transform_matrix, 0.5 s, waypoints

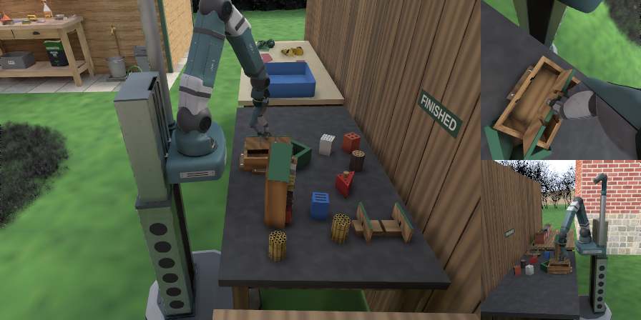R 346 222 948, 60 -16 -78, -74 27 -62, 0, tips 41 54 117, 21 48 121, 4 48 120. Base. Camera 141 -942 1599, 6 83 -55, 100 -9 -3
matrix: -0.313 -0.737 0.600 0.346 -0.949 0.271 -0.162 0.222 -0.044 -0.620 -0.784 0.948; gripper: 0.000; thumb: 0.041 0.054 0.117; index: 0.021 0.048 0.121; middle: 0.004 0.048 0.120
base: 0.000 0.000 0.000

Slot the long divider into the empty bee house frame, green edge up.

matrix: -0.321 -0.734 0.599 0.346 -0.946 0.278 -0.167 0.218 -0.044 -0.620 -0.783 0.937; thumb: 0.028 0.056 0.119; index: 0.021 0.044 0.119; middle: 0.005 0.048 0.120
